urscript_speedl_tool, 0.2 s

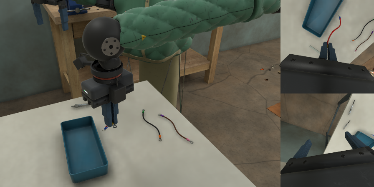R -305 284 876, 0 100 0, 87 0 -50, 110. L -71 398 489, 0 100 0, 76 0 65, 5. Camera 553, 0 55 84, 100 0 0

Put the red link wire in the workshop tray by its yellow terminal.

speedl(in_tool([0.002, -0.003, -0.001, 0.00, 0.00, 0.00]), a=5) # right
rq_move(0) # right
speedl(in_tool([0.086, -0.165, -0.064, -0.01, 0.01, 0.22]), a=5) # left
rq_move(255) # left
